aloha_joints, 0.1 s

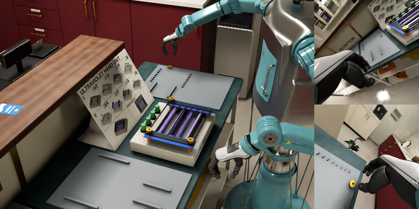R joints 50 73 -71 68 57 -33 49, 479 -619 103, 0 0 -100, 83 -56 0, 33, tips 15 23 124, 24 70 126, 7 71 125. L joints -29 52 36 124 63 -67 -2, 351 443 203, 0 0 -100, -99 17 0, 29, tips 15 -25 124, 23 -69 125, 7 -69 125. Torso joints 360. Base. Camera 569 1322 1070, -1 -83 -56, -100 2 -2
[-0.499, 0.910, 0.636, 2.162, 1.101, -1.163, -0.030, 0.31, 0.015, -0.025, 0.124, 0.023, -0.069, 0.125, 0.007, -0.069, 0.125, 0.876, 1.270, -1.236, 1.195, 0.986, -0.582, 0.861, 0.34, 0.015, 0.023, 0.124, 0.024, 0.070, 0.126, 0.007, 0.071, 0.125, 0.360, 0.000, 0.000, 0.000]

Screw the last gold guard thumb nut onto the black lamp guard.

[-0.499, 0.909, 0.637, 2.162, 1.101, -1.163, -0.030, 0.31, 0.016, -0.025, 0.124, 0.023, -0.069, 0.125, 0.007, -0.069, 0.125, 0.834, 1.202, -1.245, 1.098, 0.961, -0.513, 0.868, 0.34, 0.015, 0.023, 0.124, 0.024, 0.070, 0.126, 0.007, 0.071, 0.125, 0.360, 0.000, 0.000, 0.000]
